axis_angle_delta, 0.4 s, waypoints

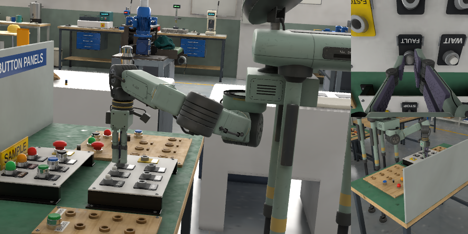R 586 71 70, 0 0 -100, 0 100 0, 17. Base. Camera 253 1642 532, 11 -97 -20, -99 -12 6

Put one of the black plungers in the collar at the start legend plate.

position: 0.0 0.0 0.3; gripper: 2.6
base: 0.0 0.0 0.0
